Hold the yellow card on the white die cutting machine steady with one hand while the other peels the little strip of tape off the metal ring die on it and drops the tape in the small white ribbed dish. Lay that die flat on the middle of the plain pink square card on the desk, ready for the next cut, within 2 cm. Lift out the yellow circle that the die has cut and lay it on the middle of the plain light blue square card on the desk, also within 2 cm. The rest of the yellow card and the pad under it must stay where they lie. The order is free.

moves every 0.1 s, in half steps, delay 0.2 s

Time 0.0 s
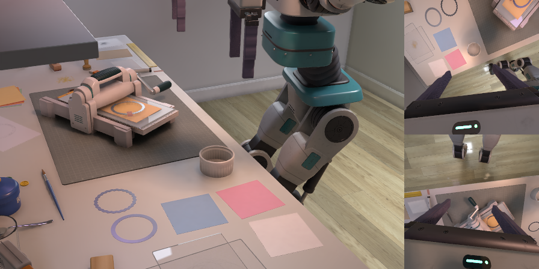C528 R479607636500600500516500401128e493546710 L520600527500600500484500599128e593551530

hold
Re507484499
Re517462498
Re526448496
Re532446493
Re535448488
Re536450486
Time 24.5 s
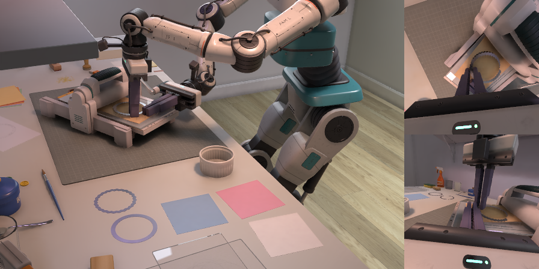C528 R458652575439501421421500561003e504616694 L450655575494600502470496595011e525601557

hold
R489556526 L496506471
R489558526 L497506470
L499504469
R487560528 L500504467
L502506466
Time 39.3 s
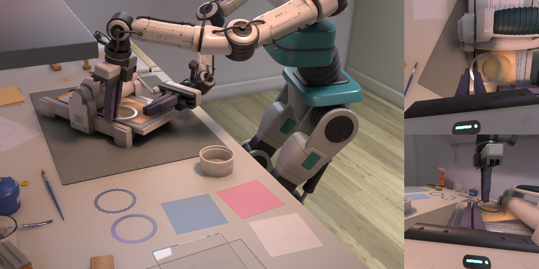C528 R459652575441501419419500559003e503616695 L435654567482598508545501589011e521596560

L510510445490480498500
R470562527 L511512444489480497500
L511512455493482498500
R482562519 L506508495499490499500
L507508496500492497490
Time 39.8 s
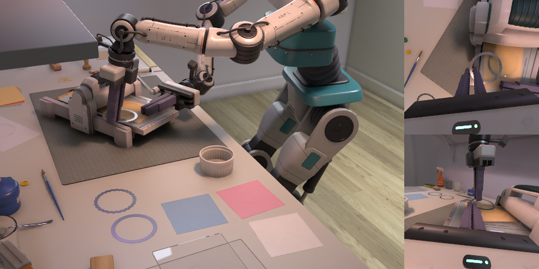C528 R457652576439501421421500561003e503616695 L438654560481598502532505594011e525596556

R481562520 L507508496501490499500
L506508497501490499500
L506508500501492499500
R479562522 L504508502500492500500
L501508499500494500500
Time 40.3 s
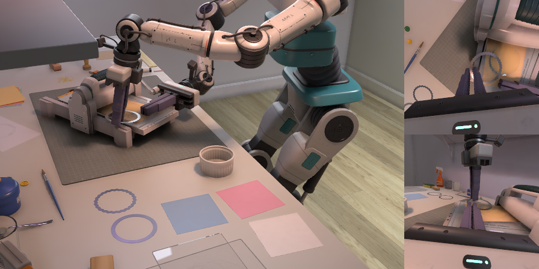C528 R457652576439501421421500561003e503616695 L441654560482598500524505597010e527598553

hold
L496508498500500497500
hold
L494508500
R481562520
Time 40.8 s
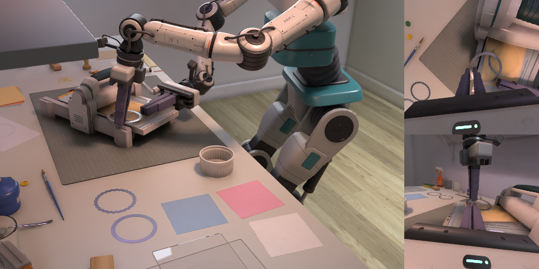C528 R457652576439501421421500561003e503616695 L442654560481598499520505598010e528598553

hold
hold
R484558518 L493496495
R485554513 L493482490
R488550511 L498468480
R491546508 L509464468
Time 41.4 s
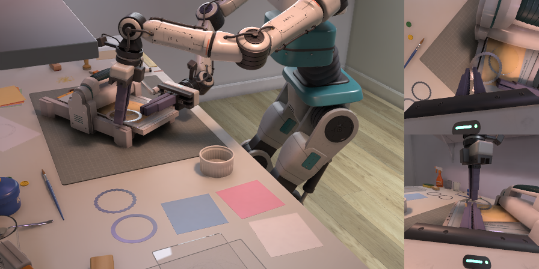C528 R457652576439501421421500561003e503616695 L442651560482598499520505598010e527597553

R493542504e503502494 L532476455501498499500
R496538501 L554490443
R497538500 L567502437503496497500
L571508438503494497500e569498448
L571510438502494496500e573494453
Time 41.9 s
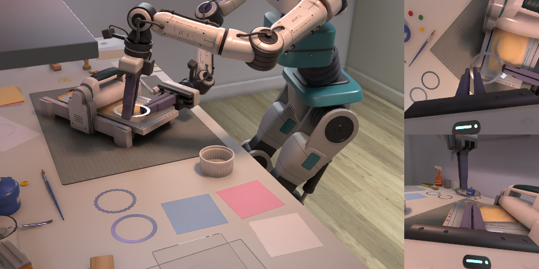C528 R456652576438502422422500562003e503616694 L453645547482598499519504598010e538596542

L573510437502496496500
L571508438503496497500
L571508438503494497500
L571508438502494496500
R499538501 L571508438501494499500
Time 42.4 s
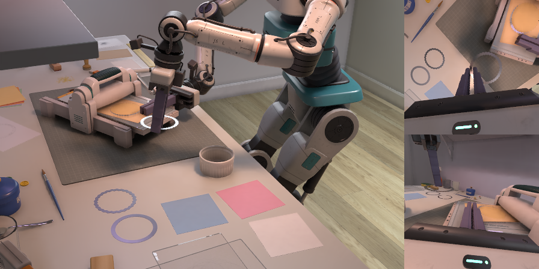C528 R456652576438502422422500562003e503616694 L474646531483599499513503599010e558594531

L572508440501494499500
L572508440503494497500
L571508438502496496500
L570508437502496496500
L571508438501494499500
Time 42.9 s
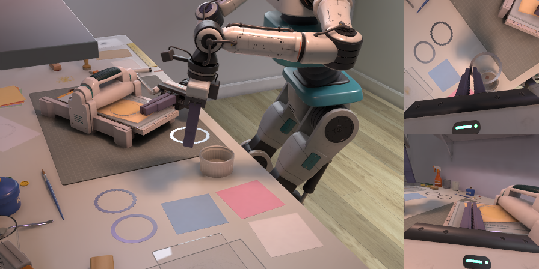C528 R456652576437501422422500563003e503616694 L496646513485599500508502600010e579586525

L573508437501494499500
L574506439500494497500
L571508438502494496500
L570512440503496497500
L567518443501496499500
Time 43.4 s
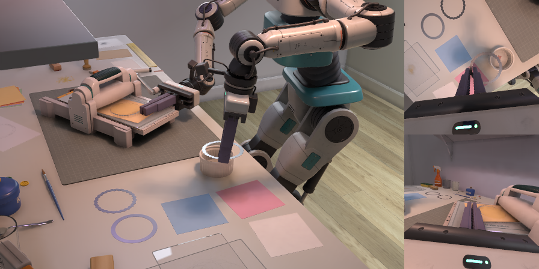C528 R456652576437501422422500563003e503616694 L515647498486599500503501600010e593573525

L553538455
L533562471
L512570484
L503566494
L499558499
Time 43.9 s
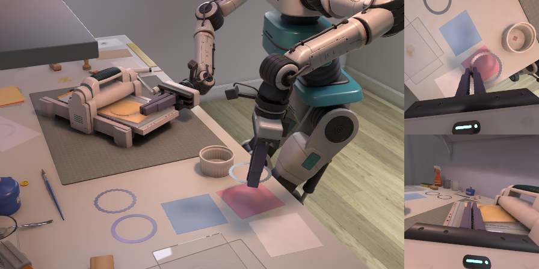C528 R456652576437501422422500563003e503616694 L528658488486599500501500600010e597569526

L496550498
L497538497
L499528499
L499518499
L497512500500500500512
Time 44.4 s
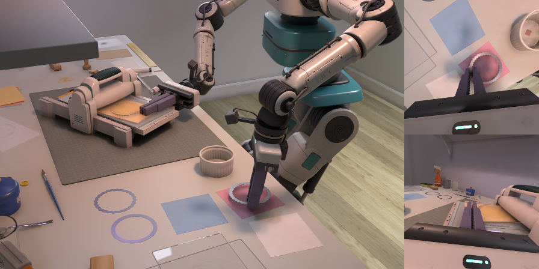C528 R456652576437501422422500563003e503616694 L528670488486599500501500600010e594573526

hold
L497506497
L497504497
hold
hold
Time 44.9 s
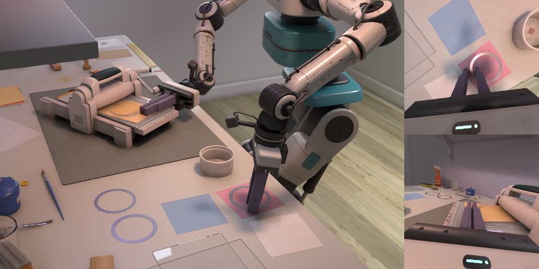C528 R456652576437501422422500563003e503616694 L528671488486599500501500600022e594574526

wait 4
L497506497
hold
L496506498
hold
hold
R500528503 L499486499
R500520503 L499464499
R501510501 L499442499
R501498501 L496426501
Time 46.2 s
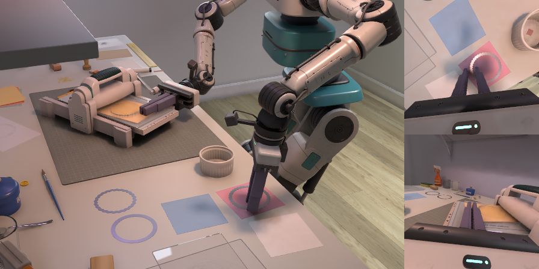C528 R456652576437503422422500563003e502615694 L527667488486599500501500600022e595572526

R501482501 L490414509501498499500
R501466504 L480414523501496499540
R511458515 L461440546502494496540
R523454528 L441474569502492493540
R537460547 L431494579502490493540
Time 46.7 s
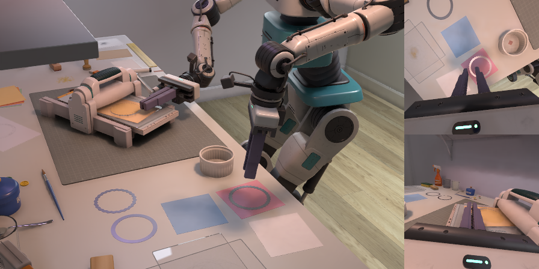C528 R458646577437505422422500563003e499612698 L523646493488599500499500600022e597568526

R548468562e477482558 L431500581502488493540
R552472566 L431502581503488492532
R552474564 L429502580503488492500e423560502
R548478559 L431502581502488493500e419552509
R543478553 L431500581502490493500e414548515
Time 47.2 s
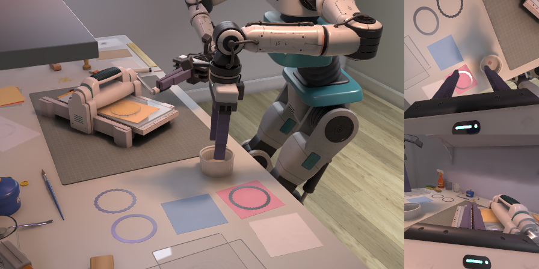C528 R472636595438506422422500563003e493607714 L502645517496600501486498599094e581584525

R536480546 L432504583502490493500
R532486538 L431502581502488493500
R527488533 L431502581502488493500
R521490527 L431502581502488493500
R516492521 L432502580502490493500e413498541
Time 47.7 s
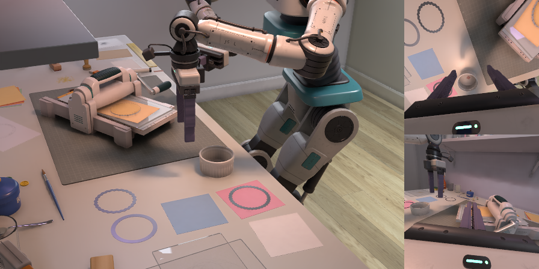C528 R480632605438506422422500563003e492606723 L484645538502600502477498597094e556595532

R512494516 L432500580502490493500e416486544
R508496509 L431500581502488493500e417482551
L431502581502488493500e419484560
L434500576500490494500
L438500572502492496500
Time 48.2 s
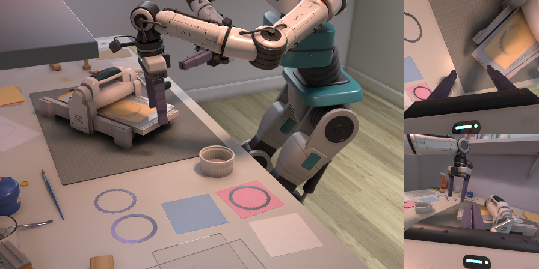C528 R483630609437505422422500563003e492606726 L465646560510599504466499594094e532592546

L443500565500492497500
L450502558
L456504550500498500500
L464506541
L473512530
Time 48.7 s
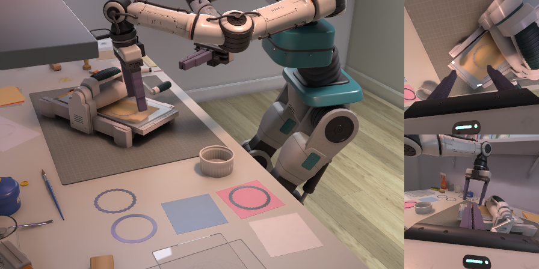C528 R483630609437505422422500563003e492606726 L451646578513599505460500592094e516589566

L482518519
L490518509
L496516501
hold
L500504500
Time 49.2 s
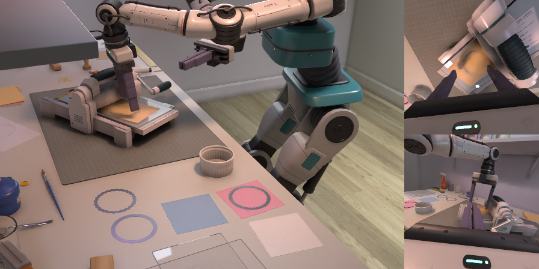C528 R483630609437505422422500563003e492606726 L446650582513599505460500592094e512588573

hold
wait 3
L501498501
L501496501
hold
hold
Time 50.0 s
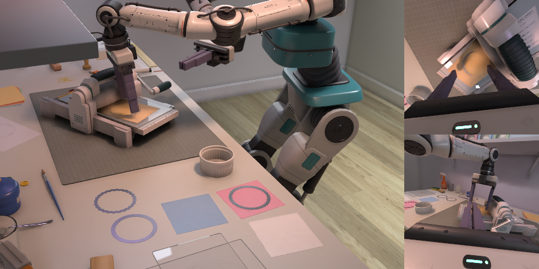C528 R483630609437505422422500563003e492606726 L446650583513599505460500592094e512589572

L494506497497508511500
L488512495495516521500
L488514492493520525500
L486512494492520524500
L488512495493516522500
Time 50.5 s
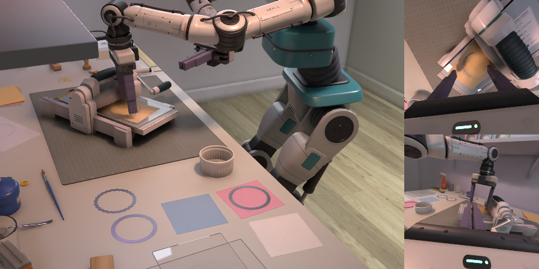C528 R483630609437505422422500563003e492606726 L445651582503600502468499595094e517593565

L489512497496514520500e524510467
L493512498497510511500
L497512500
L499514501500500500500
L500514500
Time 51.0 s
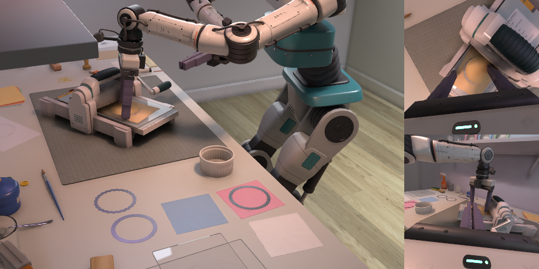C528 R483630609437505422422500563003e492606726 L442655581486599497481500598094e522596559

L501518499
L501520499500500500495
L502520496
L502520493500500497489
L503520492
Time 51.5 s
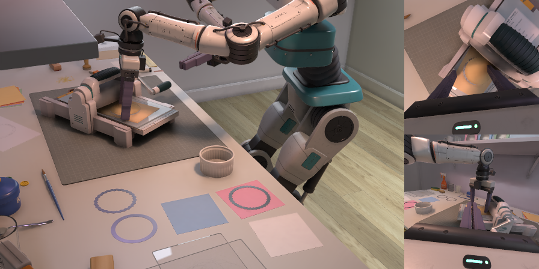C528 R483630609437505422422500563003e492606726 L442655581485599497481500598094e522597558

L503520492500500497493
L503520489
L505520488500500500493
L505520485
L505520488500500497495
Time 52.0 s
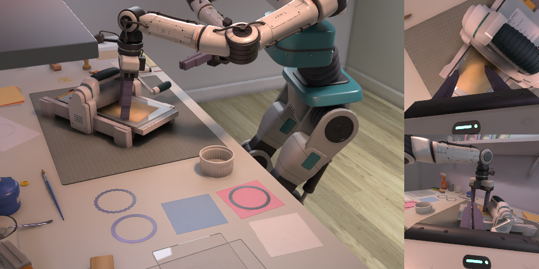C528 R483630609437505422422500563003e492606726 L442655580486599497480500598072e523596558

L506520486
L505520488
hold
L505520490
hold
